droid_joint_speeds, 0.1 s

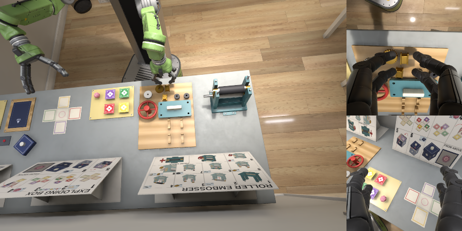R joints -2 -29 75 73 62 -94 77, 566 -45 266, 55 56 -62, 74 -67 5, 126, tips 18 -74 147, 18 74 147, -18 74 147, -18 -74 147. L joints 30 -29 47 96 119 148 20, 341 351 83, 1 1 -100, -35 94 1, 29, tips 19 23 146, 18 -23 147, -18 -23 147, -18 23 147. Torso joints 754. Base. Camera 762 632 918, -29 -21 -94, -31 94 -12

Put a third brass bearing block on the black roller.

[0.00, 0.00, 0.00, 0.00, 0.00, 0.00, 0.00, 0.00, 0.000, 0.000, 0.000, 0.000, 0.000, 0.000, 0.000, 0.000, 0.000, 0.000, 0.000, 0.000, 0.08, 0.21, -0.50, 0.01, 0.39, -0.49, 0.29, 0.76, 0.000, 0.000, 0.000, 0.000, 0.000, 0.000, 0.000, 0.000, 0.000, 0.000, 0.000, 0.000, 0.000, 0.000, 0.000, 0.00]
